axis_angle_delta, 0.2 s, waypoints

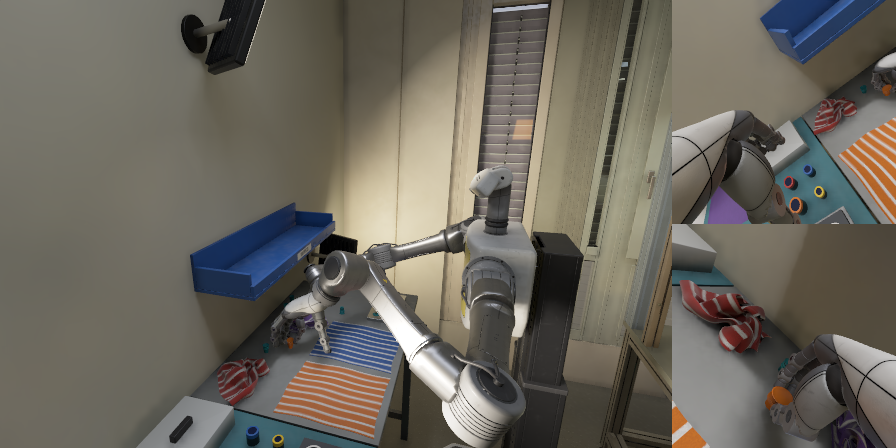R 704 114 54, 7 3 -100, 96 26 8, 15, tips 16 37 132, 25 68 135, 6 68 135, -11 65 132. L 489 466 315, 0 0 -100, -100 0 0, 104, tips 9 10 133, 25 -112 135, 7 -113 135, -11 -113 131. Base. Camera 159 1179 831, 31 -91 -28, -95 -32 -1

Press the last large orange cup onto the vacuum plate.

right position: -3.0 -2.4 1.5; rotation: -0.44 0.90 0.01 0.3; gripper: 0.1; thumb: -0.1 1.8 -0.6; index: -0.2 -1.4 -0.5; middle: 0.0 -0.8 -0.3; ring: 0.0 0.0 0.0
left position: 0.0 0.0 0.0; rotation: 0.89 -0.45 -0.10 0.1
base: 0.0 0.0 0.0
